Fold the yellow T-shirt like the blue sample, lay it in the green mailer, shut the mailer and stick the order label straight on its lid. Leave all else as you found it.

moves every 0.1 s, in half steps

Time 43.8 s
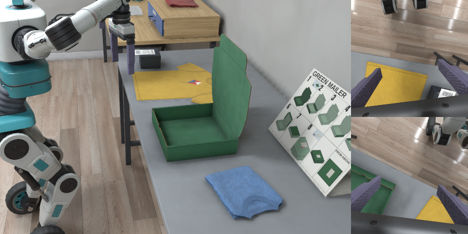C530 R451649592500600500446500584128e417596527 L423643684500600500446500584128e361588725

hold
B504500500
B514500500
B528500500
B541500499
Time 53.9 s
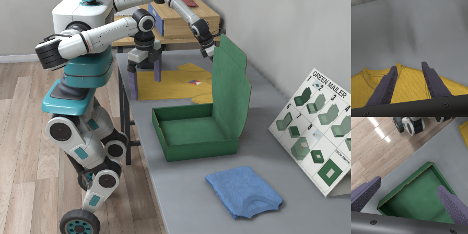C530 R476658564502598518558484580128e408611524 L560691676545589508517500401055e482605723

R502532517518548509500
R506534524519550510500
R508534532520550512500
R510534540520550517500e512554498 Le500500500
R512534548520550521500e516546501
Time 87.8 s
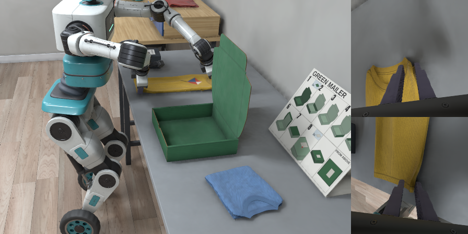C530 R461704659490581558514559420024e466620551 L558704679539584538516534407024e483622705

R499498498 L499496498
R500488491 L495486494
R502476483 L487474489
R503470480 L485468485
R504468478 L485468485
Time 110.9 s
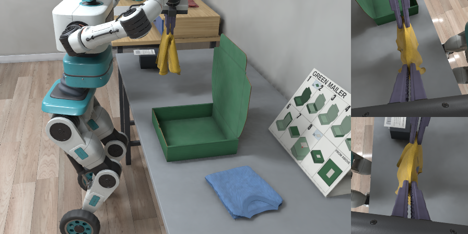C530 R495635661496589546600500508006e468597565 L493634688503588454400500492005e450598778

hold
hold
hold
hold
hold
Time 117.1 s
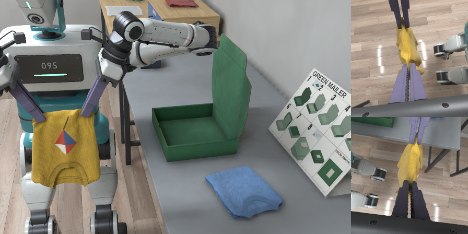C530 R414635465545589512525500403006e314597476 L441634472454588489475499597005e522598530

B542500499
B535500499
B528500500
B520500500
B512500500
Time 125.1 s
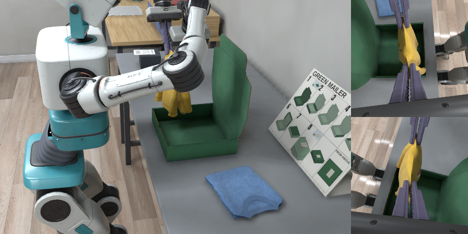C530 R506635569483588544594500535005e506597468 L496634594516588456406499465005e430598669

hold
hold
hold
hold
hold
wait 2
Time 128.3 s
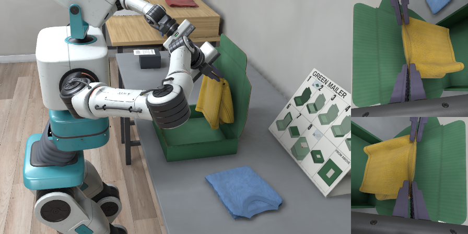C530 R541640557553559561565426516005e498607442 L534640586575559470435574483004e438601666

hold
hold
L500500500500502500500
hold
hold
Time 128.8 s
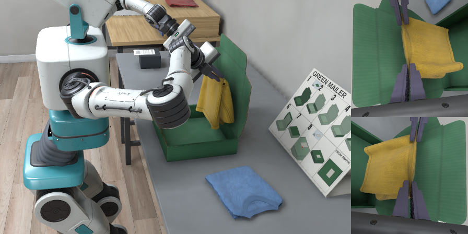C530 R541640557553559561565426516005e498607442 L534640586575559470435574484004e438601667

hold
hold
hold
hold
hold
hold
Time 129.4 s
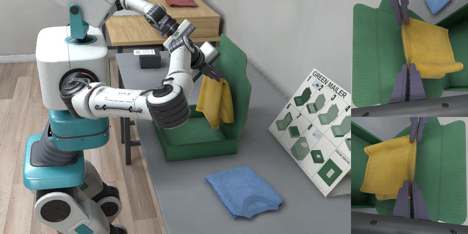C530 R541640557553559561565426516005e498607442 L534640586575559470435574484004e438601667

hold
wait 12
R501500502501500497500 L500502500501500497500
R506508503502500495500 L506510503502500495500
R514518504503500492500 L514518506503500492500
R516524505503498489500 L517522507503500489500
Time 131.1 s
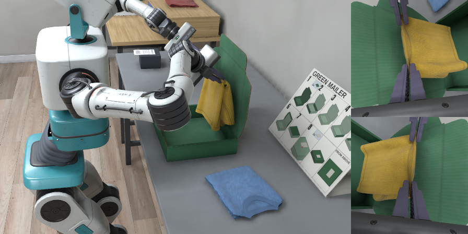C530 R543643558555556562562423515005e498609442 L536643587577556470438577485004e439603667

R516524505503498489500 L516522505503500489500
R516522505502500487500 L514522506503500489500
R516520505502500487500 L514524506503500489500
R511524503503500492500 L512526505502500490500
R507528501502502495500 L508526503501500493500
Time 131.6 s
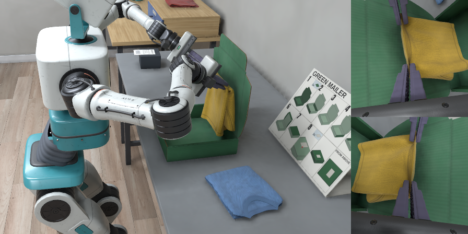C530 R547649559560549564554417513005e500615442 L539650588582549472446583487004e440609668

R507528501502500495500 L505526502502500495500
R508526503502500495500 L505528502502500495500e505518502
R507526501501500493500 L506528503502500495500e504518503
R505528502501500493500 L505528502502500495500e505522502
R505528502503500494500 L506528503501500493500
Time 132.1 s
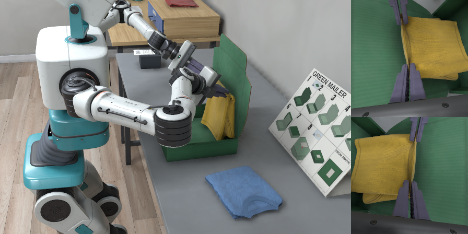C530 R548657560562545564550414512005e501621442 L541657589585546472450586488004e442615669

R505526502502500495500 L505526502
R503516501 L503516501501500497500
hold
hold
hold
hold
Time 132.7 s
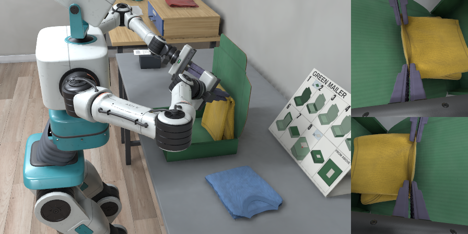C530 R549660560563544564548413512005e501624442 L542660589585544472451587488004e442619669

R486504496500500504500 L487504498499500503500
R474508493500502509500 L472508494497500508500
R469510492498502510500 L468508494497500511500
R469512492497500511500e496488497 L468510494497500511500
R469512493497500511500e497482499 L469512493498500513500
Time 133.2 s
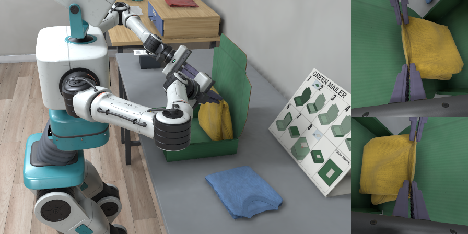C530 R542662558559550563556418513005e500623441 L534663587581550471444582486004e440618670

R471514493496500514500e497488499 L469514493498500513500
R471514493496500514500 L472516494498500513500
R472514494498500513500 L472514494498500513500
R472514494498500513500 L472514494498500514500e497484499
R471516493496500514500 L472516494497500515500e496482500
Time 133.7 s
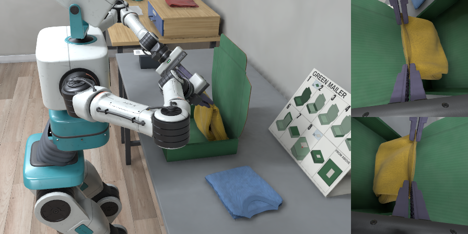C530 R534666557553559561565426515005e499621440 L526667586574560470434574484004e439615670

R471520493496500514500 L471518493496500514500
R474522493497500515500 L471522493496500514500
R474524493497500515500 L474524493497500515500
R474524493497500515500 L475524495497500515500
R472524494495500516500 L474524493497500515500
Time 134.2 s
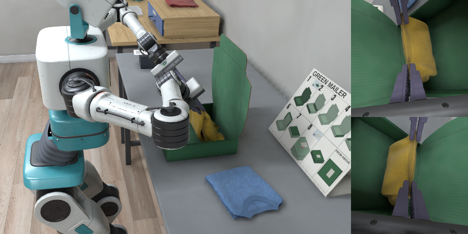C530 R526673555544568559575436517005e499621440 L519673584566568467425564482004e438614670

R472524494495500516500 L472524494497500515500
R474524493496500514500 L472524494497500515500
R473524492496500514500 L474524493497500515500
R474524493497500515500 L473524492496500514500
R474526493496500514500 L474524493496500514500
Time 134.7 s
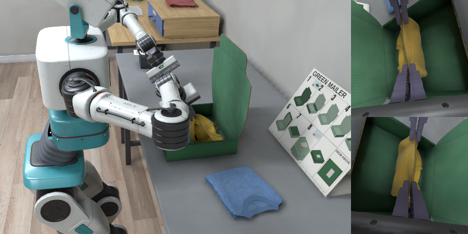C530 R519679553534575557583448519005e499622440 L511680582556575465417552480004e438615670

R476526492498500513500e499500503 L474526493498500513500
R474526493498500513500 L474526493498500513500
R474524493498500513500 L474524493498500513500
R474524493496498514500 L475524495496500514500e500502500
R474524493496498514500 L474526493496500514500e502500499
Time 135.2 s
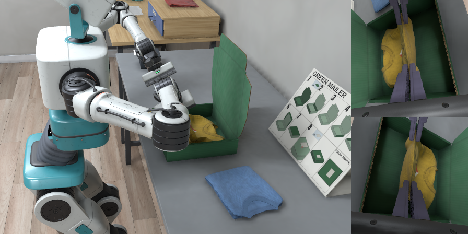C530 R512686551525580555588458521005e499623440 L504687580547580463412541478004e439616671

R474526493496500514500 L477524494498500513500
R474526493498500513500 L474524493498500513500
R477522494498500513500 L477522494498500513500
R486512496 L485514497
R495504498
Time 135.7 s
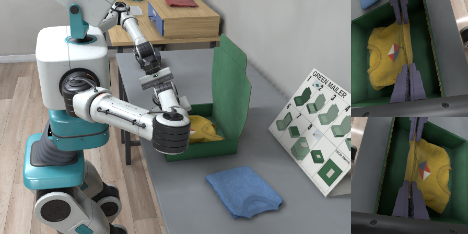C530 R506692550517583553592467522005e499625440 L499692579539583461408533477004e440618670

hold
hold
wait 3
R497512499499500498500 L497510499499500498500
R495522498500500496500 L494522497500500496500
R492524497502500495500 L491526496502500495500
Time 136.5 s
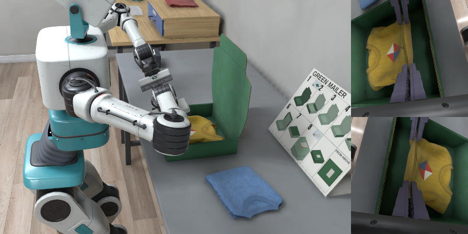C530 R505694550519583553591465522005e500626440 L498694579541583461409535477004e440620671

R492524497502500495500 L489524497502500495500
R492524497502500495500 L490524498500500496500
R492524497502500495500 L492524497500500496500
R492524497500500496500e500512500 L492524497502500495500e503514496
R492522497501500497500e501510502 L492522497502500495500e506514499
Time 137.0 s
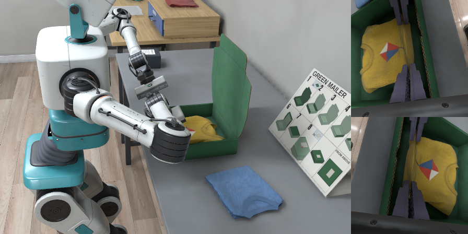C530 R503701549523581554589460521005e499631440 L496701578545581462411540478004e440625671

R495514498501500497500 Le500512500
L497504499
L500500500
hold
hold
R501498502500500500510 L503500501500500500510
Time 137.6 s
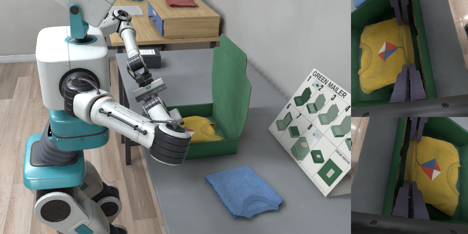C530 R503702549524580554589459521005e499632440 L495702577546580462411541478004e440627671

R503498501500500500506 L503500501500500500507
R504498500 L503498501
R504498500500500500512 L505498502500500500512
R503496501 L505498502
R503498501500500500511 L503498501500500500511
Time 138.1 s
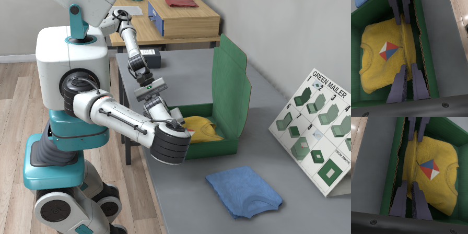C530 R503702549524580554589459521013e499632440 L496702578546580462411541478011e440626671

R503498501 L503498501
R503498501 L504498500
L503500501
R500498500499500503500 L501498502501500502500
R498488496496500509500 L495488503500500509500
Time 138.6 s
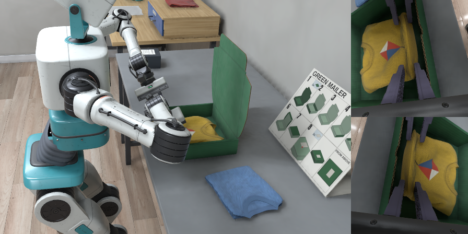C530 R504701549523581554589461522022e499631440 L497701578545581463411540478022e440626671

R495478494495500516500 L490478503497500515500
R494472492496500518500 L490472503494500519500
R492470493497500520500 L490470503495500521500
R492470493495500521500 L490472503495500521500
R492472493495500521500 L488472502495500521500
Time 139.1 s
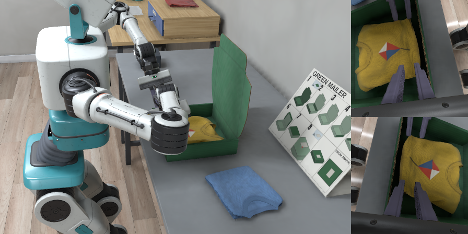C530 R502693547508586550595478523022e499624439 L494693579530586459405522477022e439618671

R492472493495498521500 L488470504495500521500e498478496
R492474493496498518500 L490474503496500518500e497480499
R495482496497500511500 L493484499497500511500
L497494499
hold
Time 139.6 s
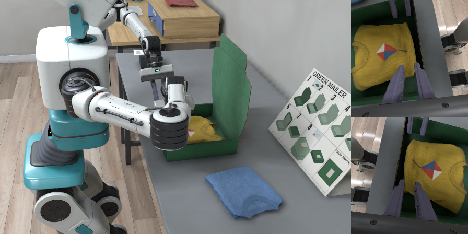C530 R501688546498588548597489524022e498621439 L492689579520588456403511476022e438614670

hold
R527504499492502497496 L524502512507498501495
R555504498486504494491e519480533 L547504525517496502491
R566504497483504493500 L558504528520496503500
R563504496483502493495 L556502529519496501496
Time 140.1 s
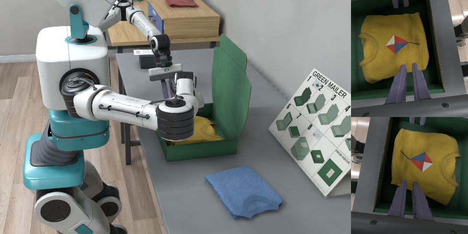C530 R512689545502592538597488523008e502618444 L502689584520592467404512475008e444611667

R563502496483502493500 L556502529519496501500
R563502496482504491500 L556502529519496501500e539480466
R563502496482504491500 L556502529519496501500
R563502496483504493492 L556502529519498501491
R563502496483504493500 L556502529520498503500
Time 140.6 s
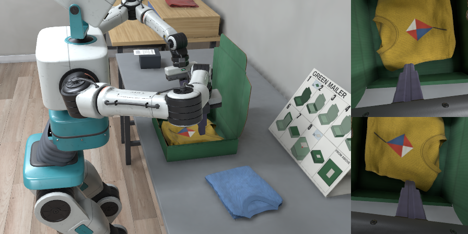C530 R530690544509597522597486522000e507615455 L518690592518597485404514475000e455608658

R561504495483504493500 L553504528519496501500
R546514498487502493500 L540514520513496500500
R529524503494500497500 L526524511509498500500
R522528504495500498500 L522528507504500500500
R521526505e507504521 L521526505504500500500
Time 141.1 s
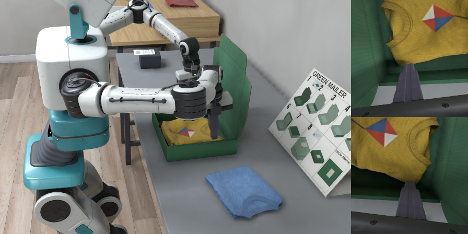C530 R540695544512598512596485523000e510616464 L527695597517598495405515474000e462609650

R513516502 L514516504
R504504500499500498500
hold
R498500501
hold
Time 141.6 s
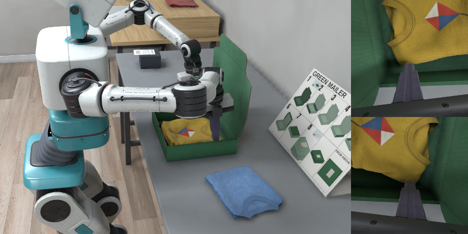C530 R541697544513598512596485523000e511616466 L528696597517598496405516474000e464610649

R500504500 L500504500
R500510500 L500510500
R500512500 L498512501
R500512500 L498512501
R500510500 L500512500500502500500
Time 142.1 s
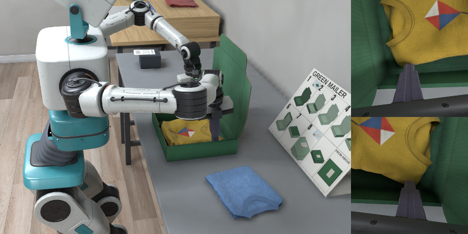C530 R541699544513598512596485523000e511617466 L528699597517598496405516475000e464611649

R501510502 L500512500
R501510502 L500512500
R500512500 L500510500
R500512500 L500510500
R500510500502500499500 L500512500
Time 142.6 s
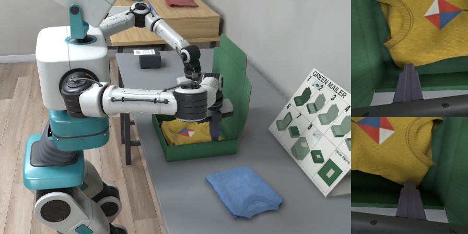C530 R541702545513598512596485523000e511618466 L528702597517598496404516475000e464613649

R500510500 L500512500
R500512500 L500510500
R500512500 L501510502
R500510500 L501510502
L500506500
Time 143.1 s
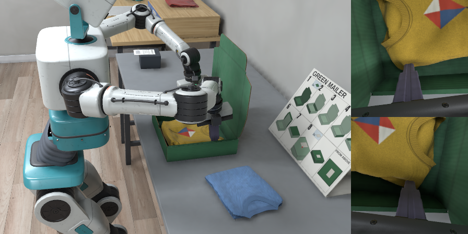C530 R541705545513598513596484523000e511620466 L528705597517598496404516475000e465614649

hold
hold
hold
R500504500 L501504497497500499500
R500510500501502502500 L501508497
R500512500 L501510497497500499500e500500500
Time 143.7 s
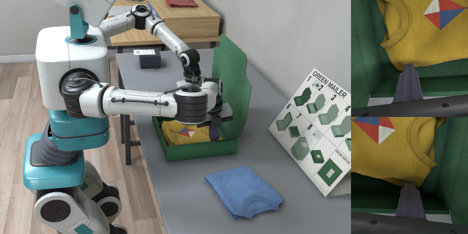C530 R541706545513598513596485522000e512621466 L528706597518598494404516475000e465615649

R500508500503500501500 L501510497496500500500
R498504505508500503500 L501506493493500499500
R498502513511500503500 L502502490490500498500
R496500514511500503500 L502500487489500497500
R497500515513500502500 L505500488489500497500
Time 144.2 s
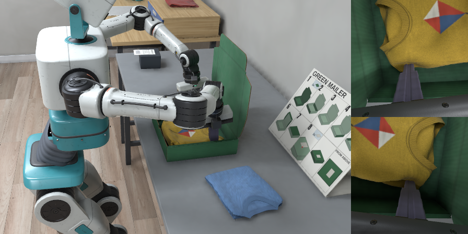C530 R540707547510597521597485520000e511623464 L529707594519597486405515474000e463616651

R497500515513500502500 L503498489487500498500
R496500514511500503500 L502498487487500498500
R496498514511500503500 L502500487489500497500
R497498515513500502500 L503500489489500497500
R497500515510500502500 L503498489489500497500
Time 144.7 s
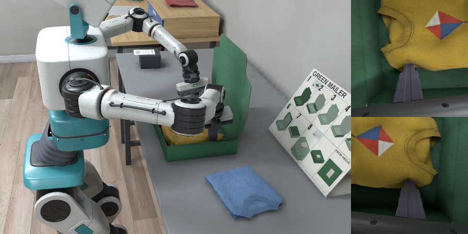C530 R539707551508595531597485519000e510625461 L529707591522595476405515472000e461619654

R496500514510500502500 L502498487489500497500
R496500514510500502500 L503500489490500498500
R498500513510500502500 L503500489490500498500
R497498515508500503500 L503500489492500497500
R496498514508500503500 L502500487492500497500
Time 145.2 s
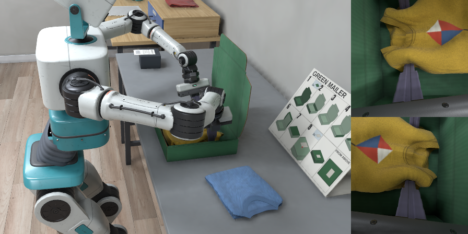C530 R538706555506592539597486517000e510628459 L530707588524591468405515471000e460622656

R496500514511500503500 L502500487490500498500
R497502511511500503500 L502500490490500498500
R499500507
hold
hold
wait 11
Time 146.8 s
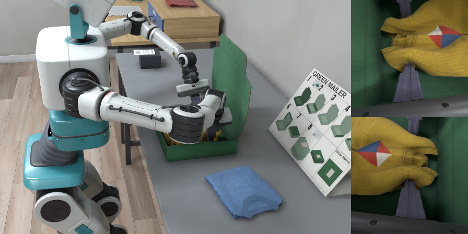C530 R538706557505590544598486517000e509630458 L531706586525589463406514470000e459624657

R499494498499500498500 L501494502
R501488497497498499500 L499488503502500499500
R500486496497498499500 L497484504504500500500
R500484496497500499500 L496486505
R500484496497500499500 L497486504503500501500
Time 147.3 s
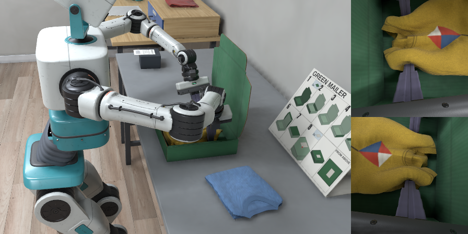C530 R538704556506590543597486518000e509628458 L530704587525590465406515470000e458622658

R500484496497500499500 L497484506503498501500
R496478488496500497500 L492476506504500500500
R492468481495500498500e495470491 L487466509505500502500
R491464478496500500500e494472489 L483462511505500502500
R492462480496500500500 L483464511
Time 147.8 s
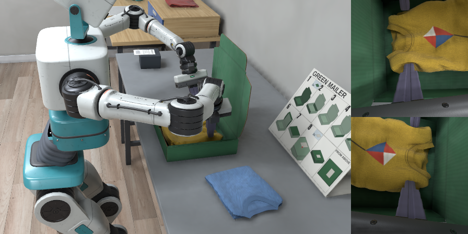C530 R536696552507592539597485518000e508622455 L527696589524592469406515470000e456617659

R492464480496500500500 L484464513504500503500
R492464480496500500510 L481464512504500503510
R487462480497500499500 L481462510503500501500
R483460480499500498520 L475460509502500499520e477476512
R482458478500500500500 L475458509500500500500e476472510
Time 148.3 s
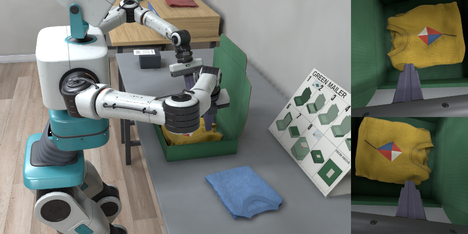C530 R533686546508593537597485518000e505617450 L522685592524593471406516471000e451611662

R482458478500500500530 L475460509501500502530e475480513
R484460479 L475460509e477486512
R485464481 L477464508e477486512
R489478488 L485478506
hold
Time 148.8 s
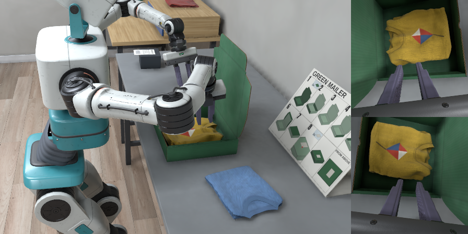C530 R529676541508593537597484518030e501614445 L516676594524593471406515471030e445607665

hold
hold
R513474482492498502500 L503474523505502504500
R528448463486498503503 L509448547511502508503
R534440457483500502500 L511438555514500509500
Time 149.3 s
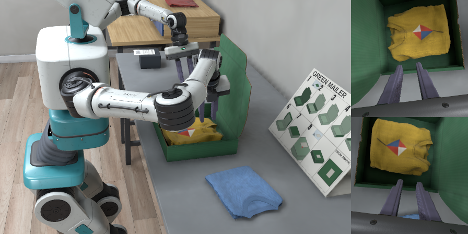C530 R532670537507595532597487520030e501611445 L517670600521594475405513472030e445605664

R534442457482500500504 L508442554515502508504
R536440456482498500500 L508442554515502508500
R533440456482498500500 L510440553515500508500
R533442456482500500500 L510440553514500509500
R537444458483500502500e501464527 L513444554514502509500e513468473
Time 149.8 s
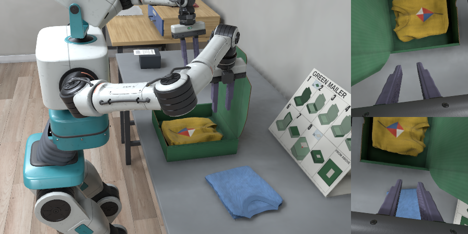C530 R541653525505599516597491523034e502603450 L519653615513598488404509475034e446597660

R550456470484500504500 L530456552515502510500
R563468478484500504500 L546468548514500513500
R569476482483500507500 L553478545512500514500
R567480485483500507500 L552480543509500513500
R553486497490500503500 L545486526506500508500
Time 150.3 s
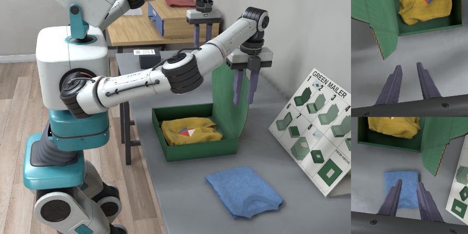C530 R558644518499600501597501524034e506597468 L531644628500600498403500476034e459593646

R538496512 L539496506
R532502517 L536500499
R529502516 L534500500
R519500510 L523500501
hold
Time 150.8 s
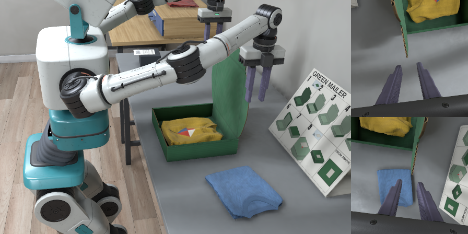C530 R566643522499600500597501524034e508597480 L540643629499600499403499476034e468595634

L500500500
hold
R501500502 L501500497
R498500513 L502500487
R494500523 L504500478
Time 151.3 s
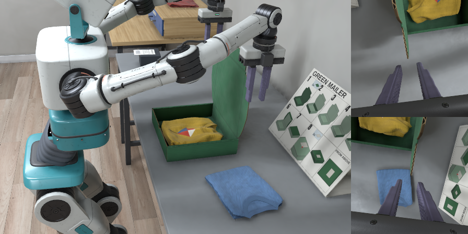C530 R566643523499600500597501524034e508597480 L540643628500600499403500476034e468595634

R492500527 L506502472502500499500
R493500526500500500497 L506502472502500499497
R493500526 L507500474
R492500527501500497496 L507500474
R492500527 L504500473500498500497
